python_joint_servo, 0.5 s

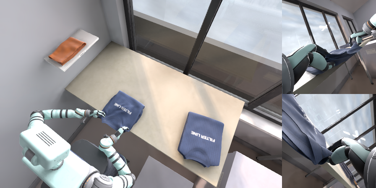R joints 20 23 -58 125 -15 -117 102, 416 -117 20, 55 -28 -78, 79 -14 60, 5, tips 14 30 104, 18 47 105, 4 48 105. L joints 19 60 -47 115 14 16 46, 405 108 20, 19 -78 -59, -62 37 -69, 6, tips 13 -30 103, 18 -47 104, 3 -50 105. Torso joints 203. Base. Camera 276 -386 1151, 37 26 -89, 52 -85 -3
right.servo_j([0.349, 0.401, -1.005, 2.186, -0.270, -2.037, 1.776])
right.gripper.move(0.005)
right.move_thumb(0.014, 0.030, 0.104)
right.move_index(0.018, 0.047, 0.105)
right.move_middle(0.004, 0.048, 0.105)
left.servo_j([0.328, 1.054, -0.814, 2.008, 0.251, 0.282, 0.811])
left.gripper.move(0.006)
left.move_thumb(0.013, -0.030, 0.103)
left.move_index(0.018, -0.047, 0.104)
left.move_middle(0.003, -0.050, 0.105)
torso.move(0.203)
base.move(0.000, 0.000, 0.000)

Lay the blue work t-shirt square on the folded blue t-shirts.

right.servo_j([0.349, 0.401, -1.004, 2.186, -0.268, -2.037, 1.776])
right.gripper.move(0.000)
right.move_thumb(0.014, 0.044, 0.099)
right.move_index(0.017, 0.038, 0.102)
right.move_middle(0.004, 0.044, 0.103)
left.servo_j([0.342, 1.054, -0.828, 2.002, 0.248, 0.289, 0.814])
left.gripper.move(0.000)
left.move_thumb(0.014, -0.043, 0.099)
left.move_index(0.017, -0.039, 0.101)
left.move_middle(0.004, -0.043, 0.102)
